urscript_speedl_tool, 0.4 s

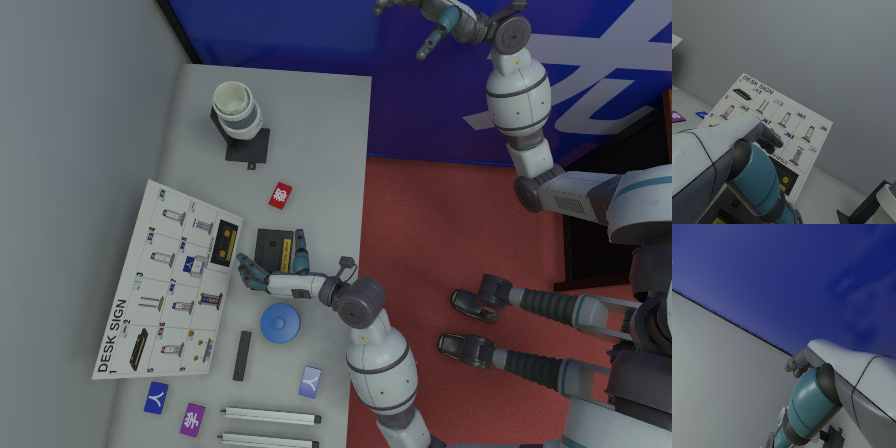R 137 728 587, -81 -13 -58, -58 -4 82, 119, tips 21 -14 152, 30 130 154, 6 130 155. L -153 917 150, -43 49 76, 89 10 45, 119, tips 21 14 152, 30 -130 153, 5 -130 155. Camera 1847, 0 98 22, 100 0 0

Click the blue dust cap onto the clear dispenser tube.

speedl(in_tool([0.000, 0.000, 0.000, 0.00, 0.00, 0.00]), a=5) # right
rq_move(0) # right
set_thumb([0.000, 0.000, 0.000]) # right
set_index([0.000, 0.000, 0.000]) # right
set_middle([0.000, 0.000, 0.000]) # right
speedl(in_tool([-0.184, -0.032, -0.126, 0.32, -0.05, -0.26]), a=5) # left
rq_move(0) # left
set_thumb([0.000, 0.000, 0.000]) # left
set_index([0.000, 0.000, 0.000]) # left
set_middle([0.000, 0.000, 0.000]) # left
